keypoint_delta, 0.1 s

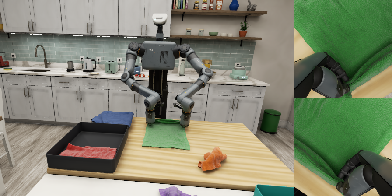R 60 565 1340, 6 47 88, -4 88 -46, 5, tips 17 37 123, 25 59 124, 6 59 124, -13 57 121. L 290 564 1315, 8 48 87, 2 -88 48, 4, tips 17 -37 123, 24 -58 125, 6 -58 125, -13 -57 121. Base. Camera 1388, 1 28 96, 100 -3 0

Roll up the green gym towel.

R500493499502499501501515490t500492501i501506501m500505501r499507500 L500493498499498504499516491t500508500i500495500m500496500r499495500 B500500500
